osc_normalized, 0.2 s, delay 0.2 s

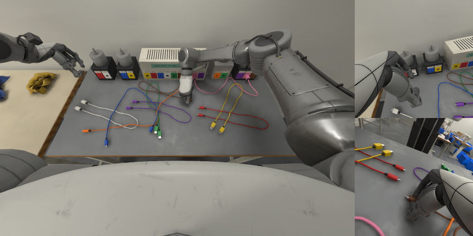R 540 -72 821, -6 -19 -98, -96 28 0, 1, tips 18 38 121, 19 63 122, 7 47 73, -11 44 65. L 529 397 1047, 9 -33 -94, -96 -26 0, 13, tips 16 -30 122, 18 -72 123, 7 -47 80, -11 -43 71. Base. Head 0 62. Camera 119 3 1391, 47 0 -88, 0 -100 0

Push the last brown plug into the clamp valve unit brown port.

[-0.004, 0.004, 0.023, 0.000, 0.000, 0.000, 1.00, 0.000, 0.000, 0.000, 0.000, 0.000, 0.000, 0.000, 0.003, -0.011, 0.000, 0.001, -0.006, 0.000, 0.000, 0.000, 0.000, 0.000, 0.000, 0.73, 0.000, 0.000, 0.000, 0.000, 0.000, 0.000, 0.000, 0.000, 0.000, 0.000, 0.000, 0.000, 0.000, 0.000, 0.000, 0.000, 0.000]
